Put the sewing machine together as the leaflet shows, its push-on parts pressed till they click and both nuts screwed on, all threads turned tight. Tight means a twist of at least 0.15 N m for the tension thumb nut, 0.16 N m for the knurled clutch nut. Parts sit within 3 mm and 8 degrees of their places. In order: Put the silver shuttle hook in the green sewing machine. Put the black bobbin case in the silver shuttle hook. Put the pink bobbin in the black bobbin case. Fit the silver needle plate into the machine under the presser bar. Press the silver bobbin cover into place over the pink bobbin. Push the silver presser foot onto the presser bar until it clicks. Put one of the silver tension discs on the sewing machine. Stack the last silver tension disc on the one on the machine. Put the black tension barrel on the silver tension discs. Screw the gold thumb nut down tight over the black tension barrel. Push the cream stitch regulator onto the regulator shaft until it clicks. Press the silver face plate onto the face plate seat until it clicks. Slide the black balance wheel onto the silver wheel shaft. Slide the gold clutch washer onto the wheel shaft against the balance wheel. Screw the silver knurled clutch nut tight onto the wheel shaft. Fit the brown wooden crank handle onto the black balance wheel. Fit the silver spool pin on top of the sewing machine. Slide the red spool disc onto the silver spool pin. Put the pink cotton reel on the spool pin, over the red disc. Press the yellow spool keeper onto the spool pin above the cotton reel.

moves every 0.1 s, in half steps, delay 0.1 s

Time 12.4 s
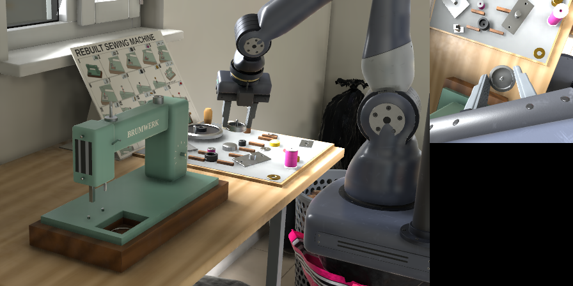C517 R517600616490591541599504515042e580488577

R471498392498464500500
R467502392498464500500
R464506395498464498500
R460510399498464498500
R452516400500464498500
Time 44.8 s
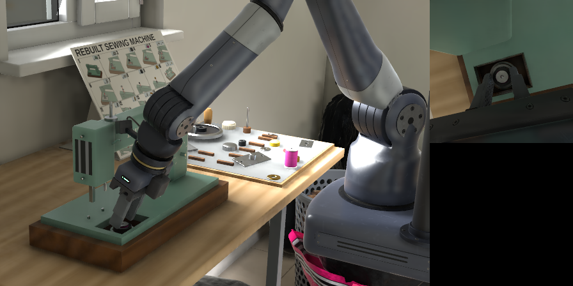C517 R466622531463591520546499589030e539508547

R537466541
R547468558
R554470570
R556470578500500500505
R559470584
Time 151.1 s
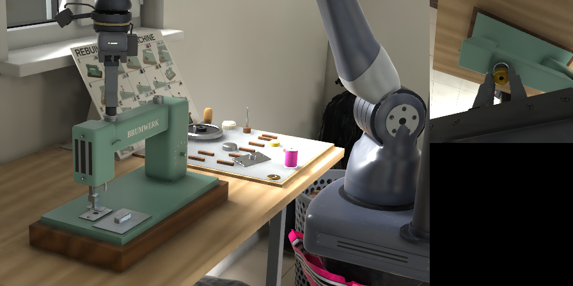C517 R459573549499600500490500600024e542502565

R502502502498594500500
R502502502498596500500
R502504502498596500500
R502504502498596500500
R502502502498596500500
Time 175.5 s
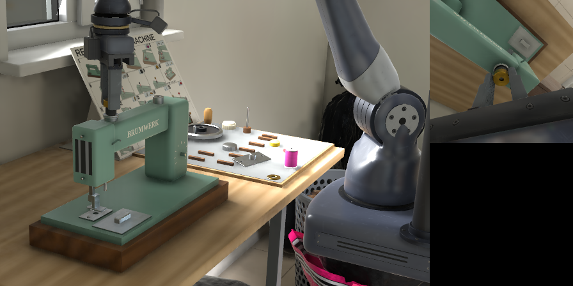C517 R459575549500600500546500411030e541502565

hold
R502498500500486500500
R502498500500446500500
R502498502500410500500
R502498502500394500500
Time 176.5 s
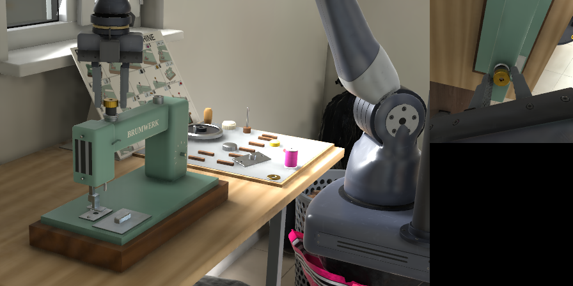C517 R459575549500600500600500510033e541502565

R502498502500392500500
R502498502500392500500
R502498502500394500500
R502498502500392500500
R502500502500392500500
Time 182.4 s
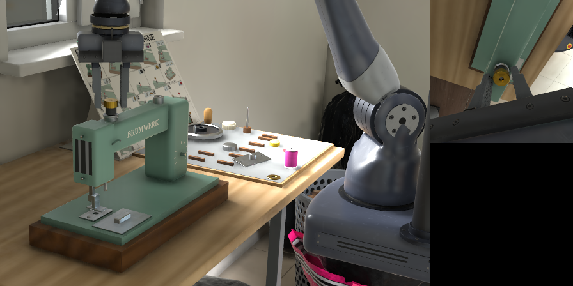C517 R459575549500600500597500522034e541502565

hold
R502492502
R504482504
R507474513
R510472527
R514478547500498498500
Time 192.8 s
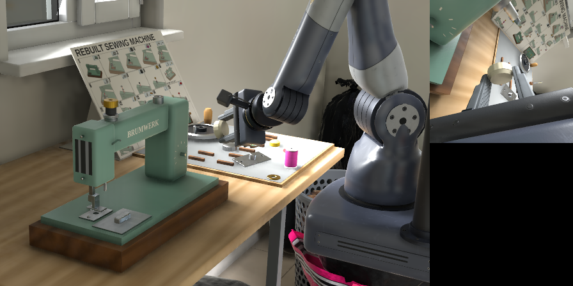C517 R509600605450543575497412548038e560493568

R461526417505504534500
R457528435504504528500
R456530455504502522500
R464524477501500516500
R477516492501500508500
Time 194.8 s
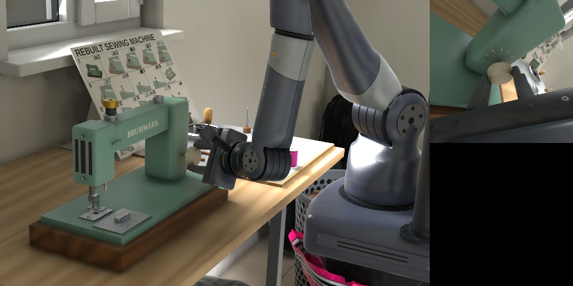C517 R495609587442524578524414544038e536511545

R493498507
R493498507
R493500507
R493500507
R493498507
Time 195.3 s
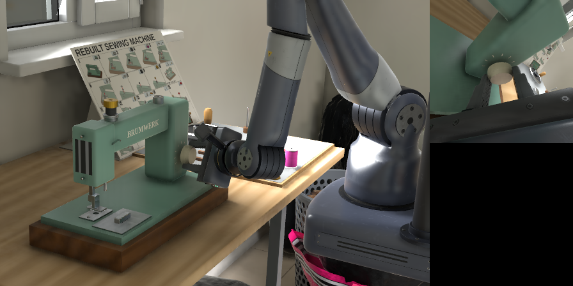C517 R492609588442524578524414544038e535511547

R494498506
R496498504
R498500504
hold
hold
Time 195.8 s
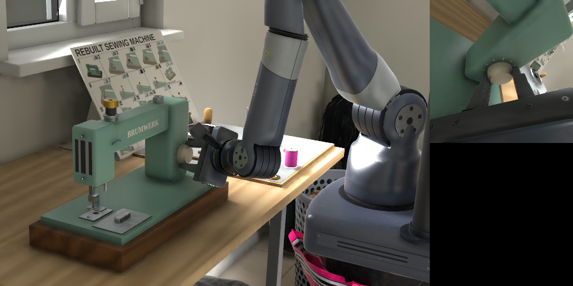C517 R491609589442524578524414544038e534511548

R498498504
R496498504
R493498507
R491498509
R487498509
R485498511
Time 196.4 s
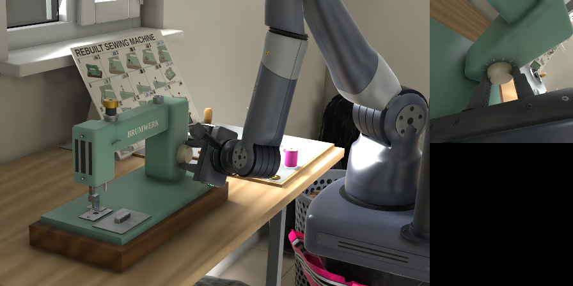C517 R491609589442524578524414544038e534511548

hold
hold
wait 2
R494498506
R502498502500498502511
hold
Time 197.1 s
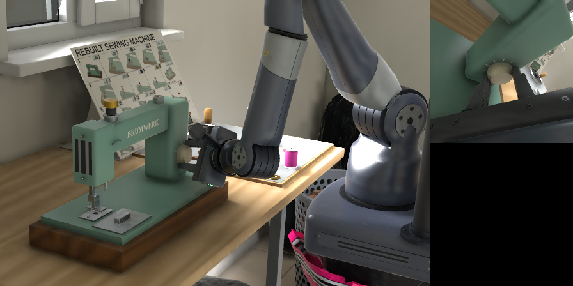C517 R490609589442524578524414544038e534511548

hold
R502500502
hold
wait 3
R508496495
R513494489500502500500
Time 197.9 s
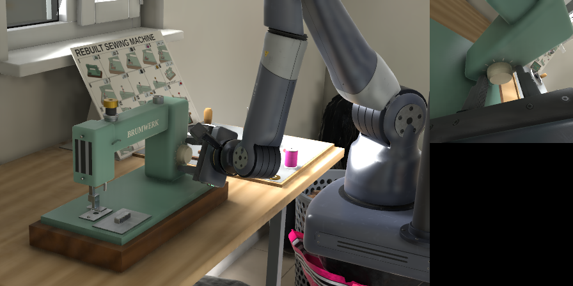C517 R490609589442524578524414544049e534511548

R525488484498504498500
R535480487492508495500
R550470502483514489500
R560462523475520486494
R564462549466526481500
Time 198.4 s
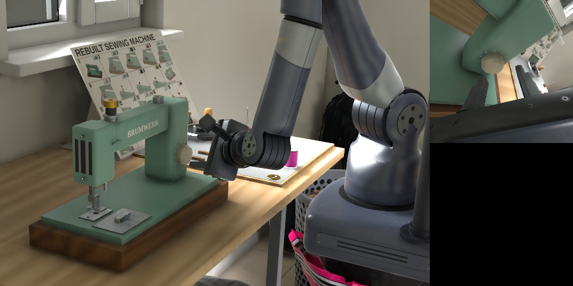C517 R498605586448531579523416548049e544504549

R562466569462530475493
R551474580458534471500
R541484585456534471496
R529494592456534471500
R521500593455534469496
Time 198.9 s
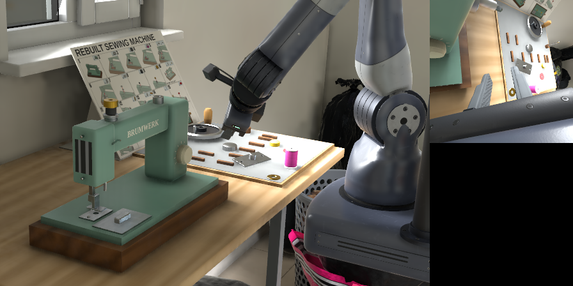C517 R512597603478564573522430568035e573489571

R516508595455534467500
R513516593455532467500
R511526593453530468500
R509532592453530470500
R509538592455528469500
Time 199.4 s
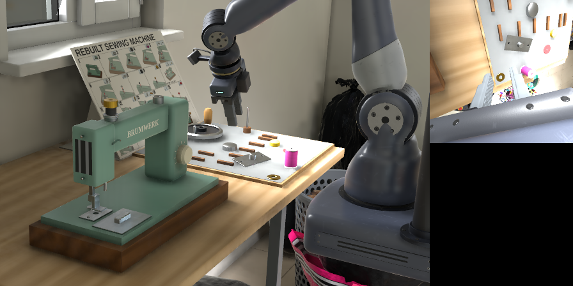C517 R517600630523591534530460586030e563492585

R511544587456526471500
R516552579460524475500
R524558572464522479500
R529558558471518482500
R529552542477512486500
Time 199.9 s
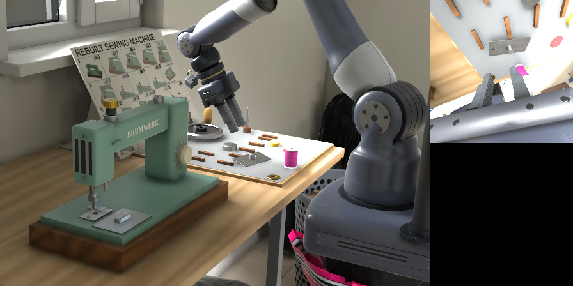C517 R521613653549586488545487588030e543512615

R524538522485508491500
R517524509494504496500
R510510501
hold
hold
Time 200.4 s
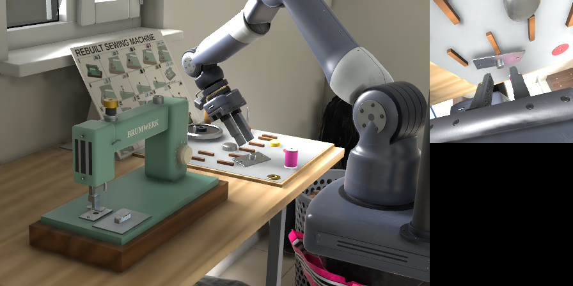C517 R526622659554580473551495586030e540524627

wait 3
R502498498
hold
hold
R506506496498500498500
R509514493498500496500
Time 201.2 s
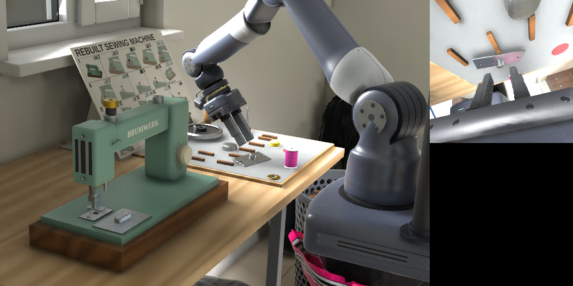C517 R526622659554580474551494586030e540523626

R515522493
R517526491498500498500
R517524491
R515518493
R512512495
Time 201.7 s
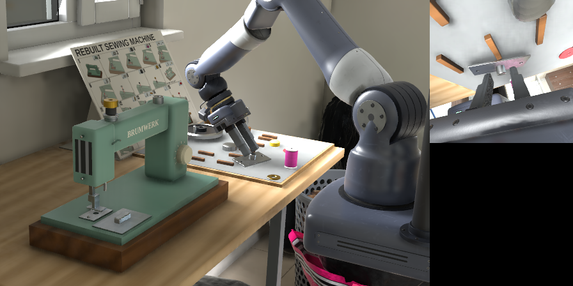C517 R530628657556578472550495586030e540526628

R508508495
hold
hold
R502498500500500500470
hold
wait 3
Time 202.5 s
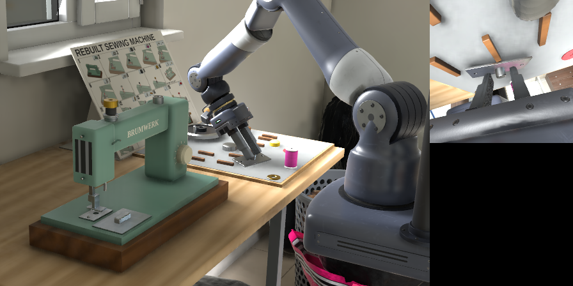C517 R531630656556578472550495586030e540526628

hold
hold
hold
hold
hold
R502490498
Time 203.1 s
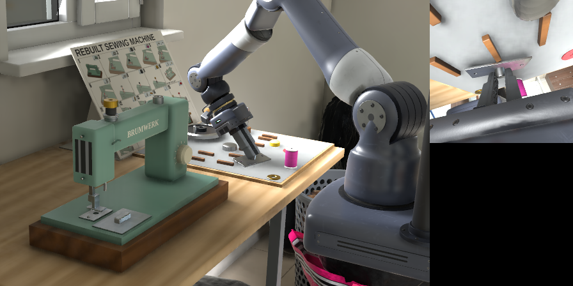C517 R531630656556578472550495586015e540526628

R502480498500498500500
R504460494500492500500
R507440485498482498500
R510422471496468496500
R511414459494458494500
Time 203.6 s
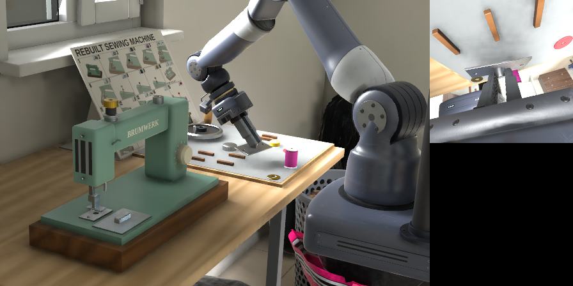C517 R532620654559578477542495591015e542520624

R510412447493450493500
R505418439491444493500
R501424432491442491500
R498432426491440491500
R494440422491438489500
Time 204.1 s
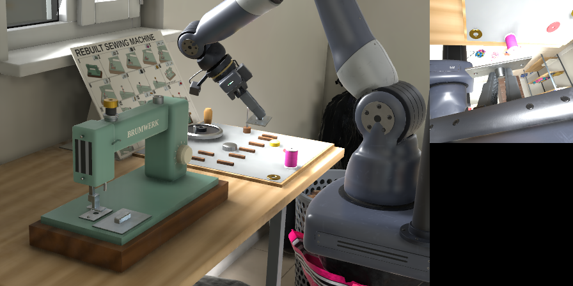C517 R533600640568573502497500600015e547504603

R490446421491438489500
R486454419491440489500
R483460417491438487500
R479466417491438485500
R478470420489438483500
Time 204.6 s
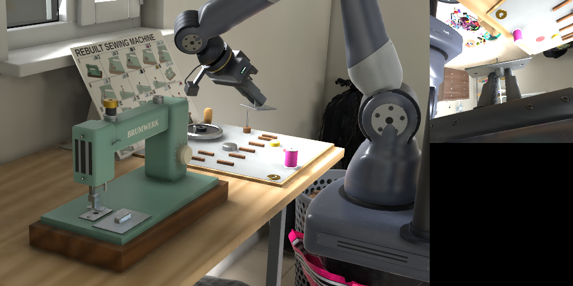C517 R529585616563566540438512577015e556494582

R475474418488438481500
R473478418490440481500
R469482416490442479500
R465484415490442477500
R463490413492442475500
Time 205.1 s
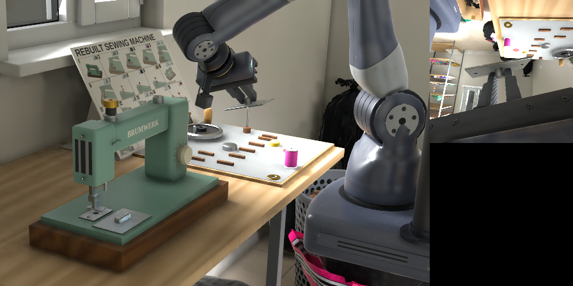C517 R522579593544561566410533529015e562492569

R461492411494442472500
R459494411493444468500
R455498409495444466500
R453500409499446464500
R451502410503448464500
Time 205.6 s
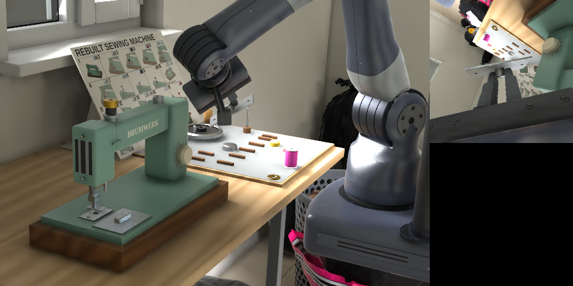C517 R510577568520555581422559479015e558495556

R447506410505450463500
R441510408507452461500
R437512411511454461500
R435514413515456461500
R429516417517458463500
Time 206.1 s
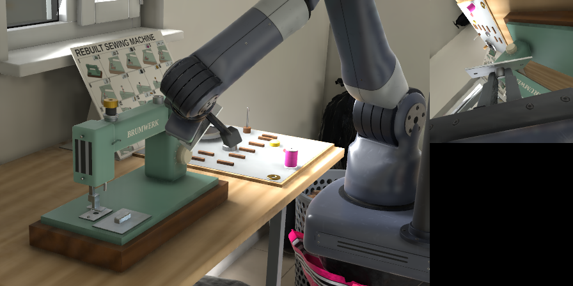C517 R495579542499545589463583458015e549505539

R424520422519462466500
R418524428522464468500
R413526435524466470500
R406528449524468474500
R399530464524472476500
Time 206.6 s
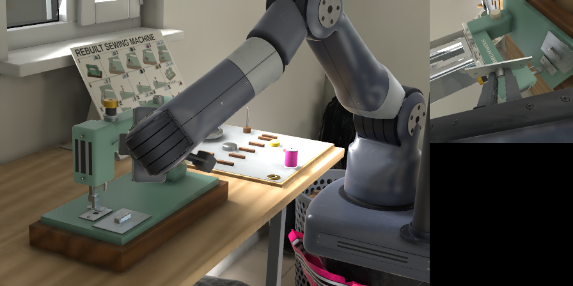C517 R476584523482531593501595468015e538524521

R397532488521476480500
R402530510515482485500
R418524531509490491500
R435518541506494498500
R459512539
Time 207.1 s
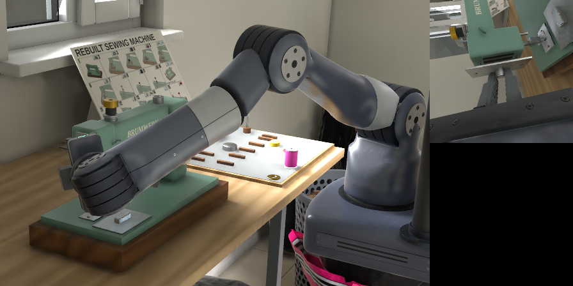C517 R449592520468520593522597487015e527545517

R480506528
R493500517
hold
hold
hold
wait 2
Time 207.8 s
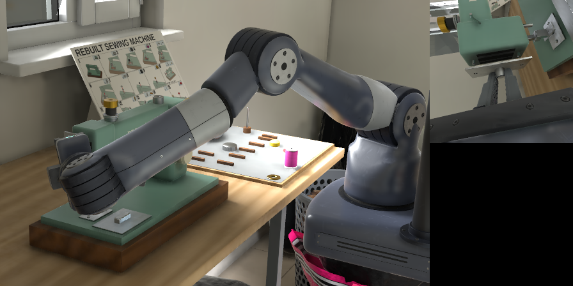C517 R445593525467519592522597488015e523546520

R502498504
R502498506
R502498504
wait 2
R502498502
R504498506
R507498507
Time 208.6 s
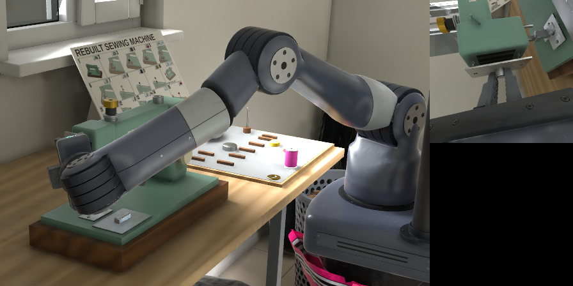C517 R445593525467519593522597488015e523546520

R507498509500498500500
R507498509
R507498511
R507498509
R507498509
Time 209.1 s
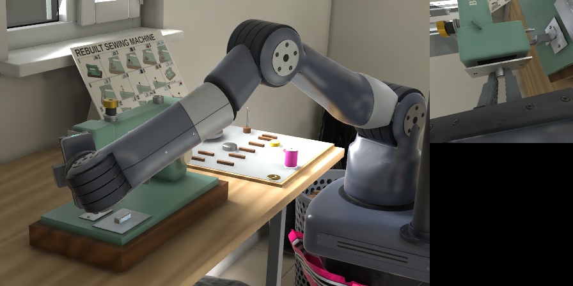C517 R446593528466519592522597488015e524543521

R507498509
R505498510
R502498506
hold
hold
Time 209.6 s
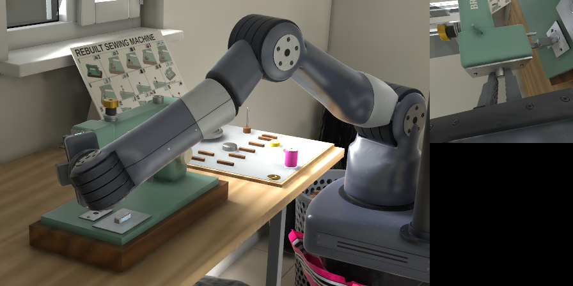C517 R447593529466519592522597488015e525541522

R504498506
R505498508
R507498511
R507498513
R509498517
R512498519
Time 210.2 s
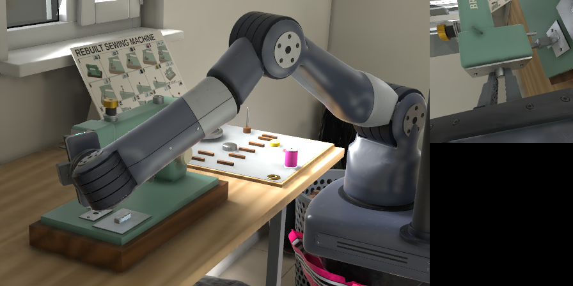C517 R447593529465519592522597488015e525540522

hold
R510500519
hold
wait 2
R505500510
R500500502500506498510
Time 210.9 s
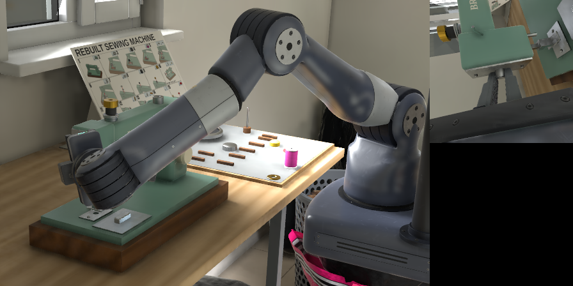C517 R448593529464519591522597488015e526539522

R500500500
hold
hold
hold
hold
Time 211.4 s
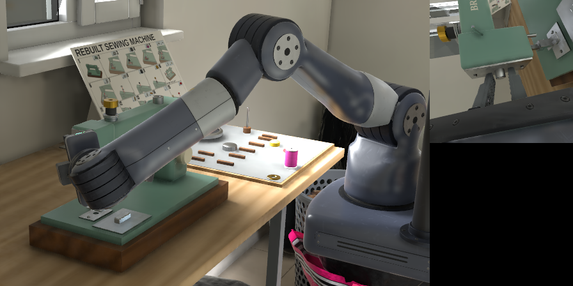C517 R447593529467520592523597488025e525541522

hold
hold
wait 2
R504496496
R509494487500500502500
R521490480
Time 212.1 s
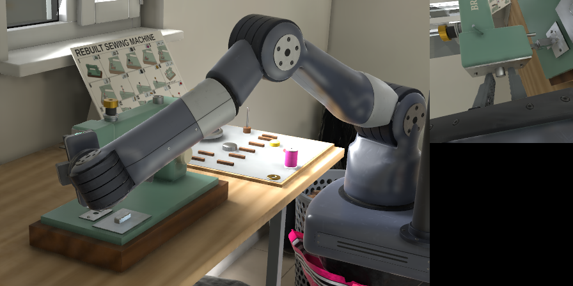C517 R448593528467520592522597488025e525541522

R532486479498500502500
R549482486496502502500
R562480499494506504500
R571476512491510507500
R578474524489514509500
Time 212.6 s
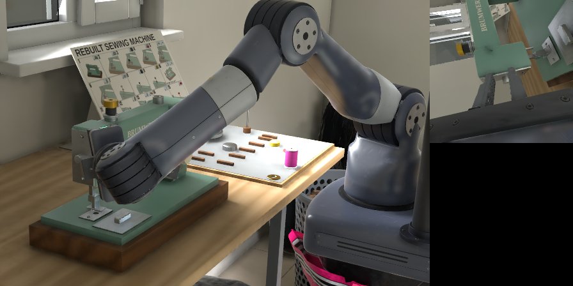C517 R458590525468521592520597485025e530534520

R585472535487516511500
R588472545485518513503
R587472557483520515500
R584474568483522515504
R578476578481524516500
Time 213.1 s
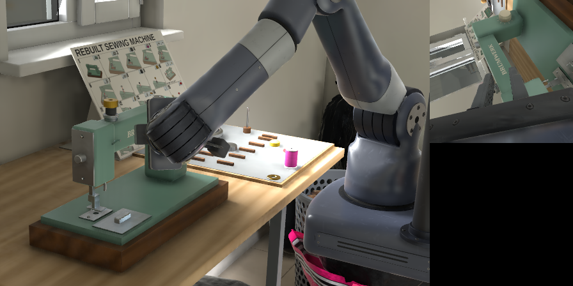C517 R480583535478530593506596471028e542515528

R573480584481524518500
R563484589481526518500
R558488596479526518504
R550492598479528520500
R544494599479528520500
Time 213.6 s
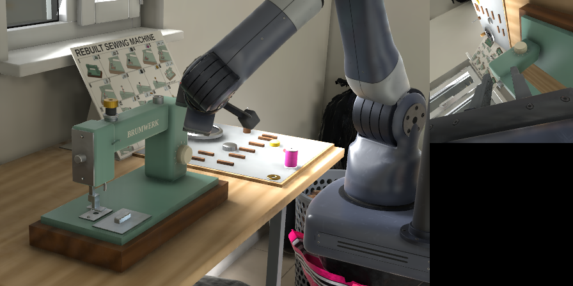C517 R500578561493545589480587455033e554499546

R538496601479528518500
R534498604479528518504
R526502602479528520500
R523506607479530520500
R519510607479530520500
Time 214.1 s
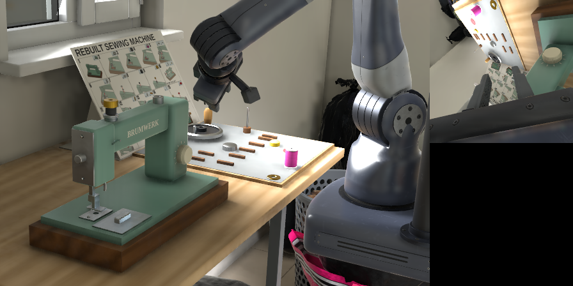C517 R508578589506562578452571448037e567491564

R514512605479530520504
R510514604479530520500
R506516604479530518500
R502518602479530518500
R498520602479530518503
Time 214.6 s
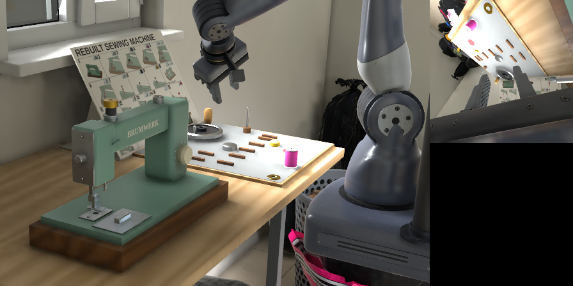C517 R511582614514576563429552452041e572489574

R496522603477530518500
R494526605477530518500
R492528605479528518500
R490530601479528516500
R486532601479528516500
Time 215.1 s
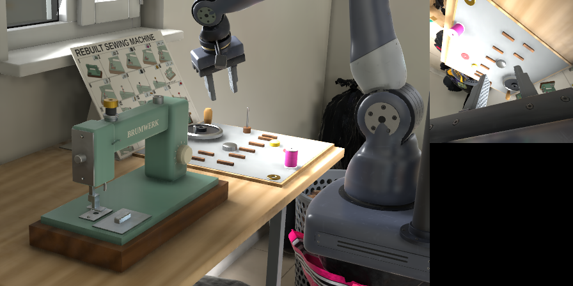C517 R510588641516590541411531467044e565492586

R486534599481526516500
R486536597481524516500
R484538598481524514500
R482540598481524514500
R481542594481522514500
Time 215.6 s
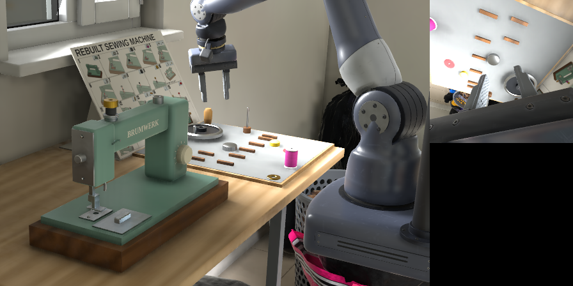C517 R505598668510598518402513486044e554502607

R481544592483520513500
R481548592485518511500
R481550590489514509500
R483552584493510507500
R484552574496506504500
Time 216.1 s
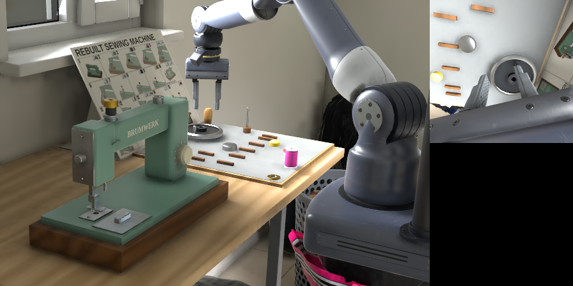C517 R499612696501600500400501503044e547522630

R487548561
R491532539
R496520520
R499508508
hold
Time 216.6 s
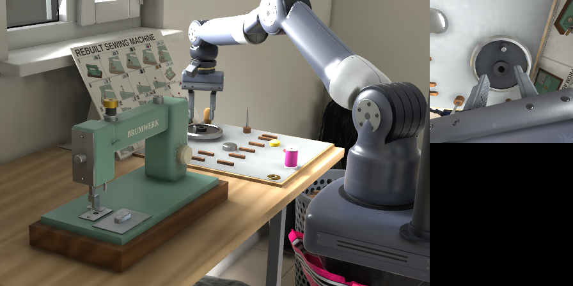C517 R496622708500600499400500505044e543540642

hold
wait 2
R500498498
R500498496
hold
R502496496
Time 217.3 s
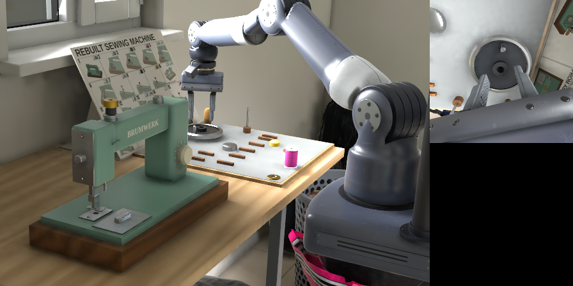C517 R496622708500600499400500505044e543541642

hold
hold
R502510500500502502500
R502520500
R502528500500502500500
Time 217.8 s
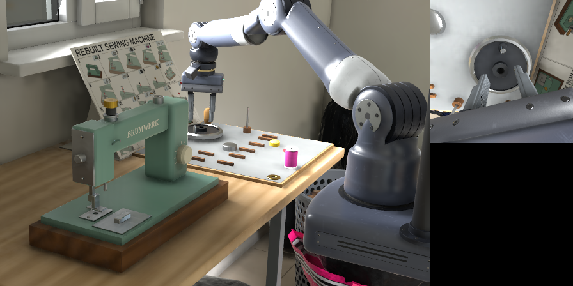C517 R496624708499600499400499506044e543541642

R502530500
R502524498
R502514498
hold
R502500500
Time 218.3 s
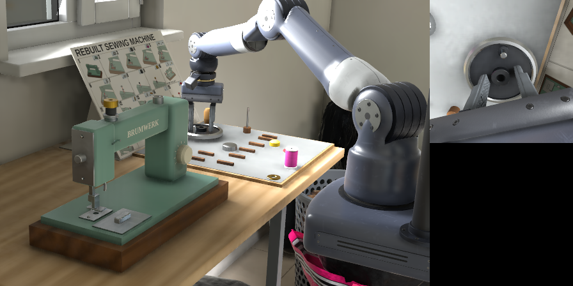C517 R496630708500600499400500507044e542544643

R502498500500500500460
R502498498500500500460
R500498498500500500460
hold
hold
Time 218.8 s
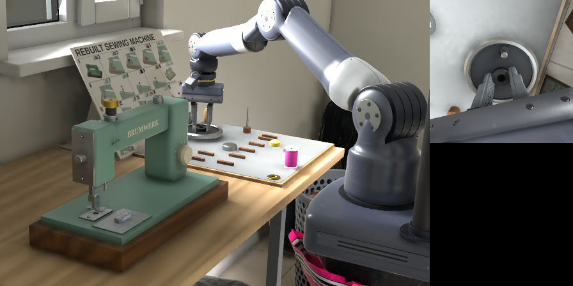C517 R496630708500600499400500507028e542544643

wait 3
R500490498
R500480496498504500500
R501458490492516501500
R502440480486528501500
R505432465478540502500
R504428454472550500500
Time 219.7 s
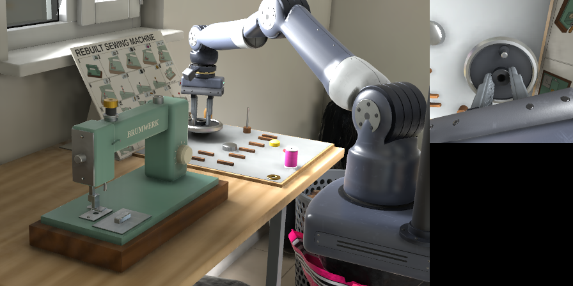C517 R496623706499600493402501518028e543542643

R506434447470554496500
R507442441467556493500
R507452439463554489500
R507458439463554487500
R507466437463554485500
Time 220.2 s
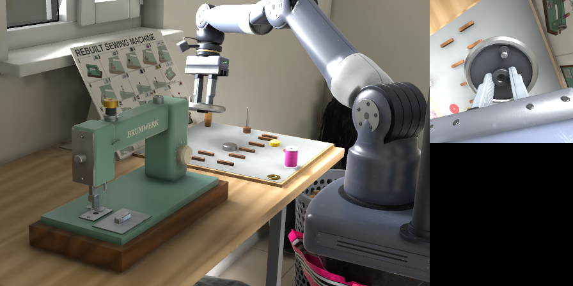C517 R497608692494594466422517560028e546537642

R507468437463552483500
R505472437462550479500
R505476437462548477500
R505478437460548475500
R505478439460546473500
